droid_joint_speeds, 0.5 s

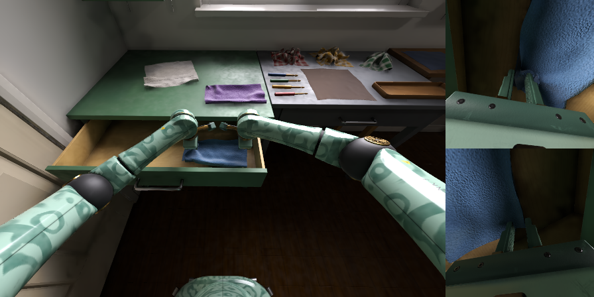R joints 83 16 -87 71 67 -77 -4, 677 -85 665, 44 0 -90, 90 -1 44, 22. L joints 64 16 -55 76 54 -90 -18, 675 122 667, 44 -1 -90, -90 -1 -44, 22. Torso joints 170. Base. Head 0 52. Camera 222 0 1193, 61 0 -79, 0 -100 0

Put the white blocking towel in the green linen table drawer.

[0.08, 0.05, 0.05, 0.15, 0.13, -0.17, 0.06, 0.80, 0.05, 0.03, 0.06, 0.12, 0.15, -0.23, 0.07, 0.80, 0.000, 0.000, 0.000, 0.000, 0.00, 0.00]
